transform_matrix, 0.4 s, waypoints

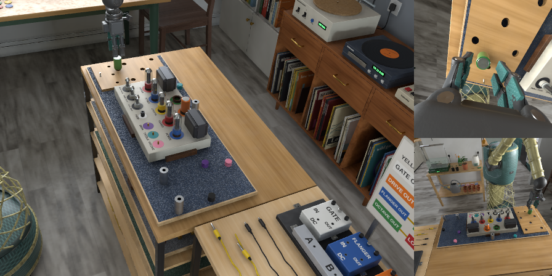R 747 -202 130, 1 -1 -100, -38 -93 1, 51. Base. Camera -236 -1509 1096, 59 46 -67, 67 -74 8
matrix: 0.926 -0.377 0.006 0.747 -0.377 -0.926 -0.009 -0.202 0.009 0.006 -1.000 0.130; gripper: 0.051
base: 0.000 0.000 0.000

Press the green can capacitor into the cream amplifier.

matrix: 0.928 -0.371 0.004 0.747 -0.371 -0.928 -0.005 -0.202 0.005 0.003 -1.000 0.118
